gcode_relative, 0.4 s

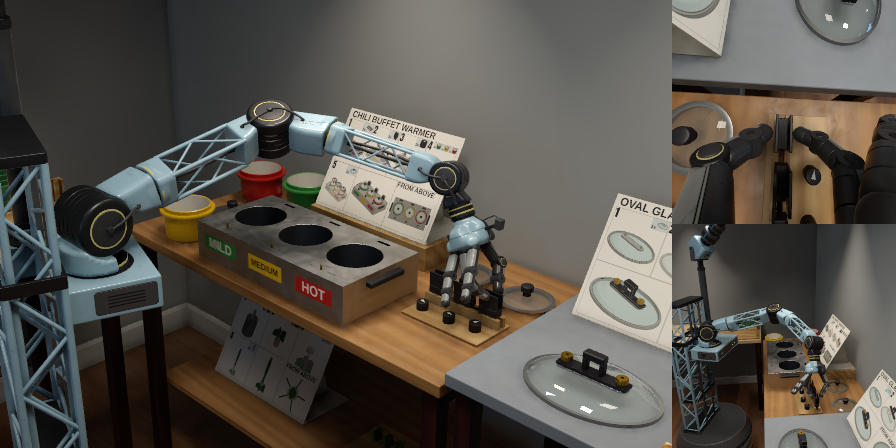R 881 -366 97, 12 -51 -85, -95 -30 5, 26, tips 0 -27 175, 30 121 160, 0 22 176, -30 123 158. Base. Camera -287 -1910 1066, 41 82 -39, 90 -44 0

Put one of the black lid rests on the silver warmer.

G91 G1 X-0.2 Y-1.1 Z-14.1 A0.0 B0.0 C0.0 S34.9
M100 (thumb) 0.0 -2.2 1.5
M100 (index) 0.0 1.2 -0.7
M100 (middle) 0.0 4.7 1.7
M100 (ring) 0.0 0.9 -1.8
